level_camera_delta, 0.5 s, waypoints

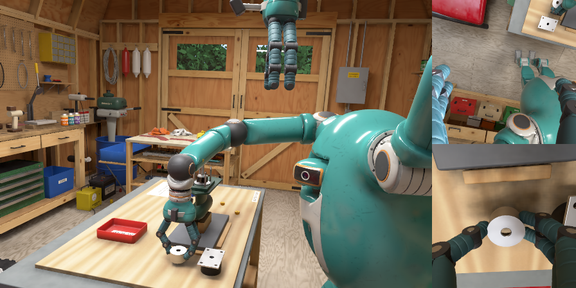R -83 439 794, -1 100 -1, 97 0 -24, 35, tips 0 -25 144, 12 26 146, -12 28 146. L 99 -19 542, 0 100 0, 4 0 100, 126, tips 0 75 145, 12 -74 147, -12 -74 147. Base. Camera 485, 1 17 99, 100 -5 0

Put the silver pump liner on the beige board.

R501512500500500500485t500538479i500467486m500465486 L500500500 B500500500
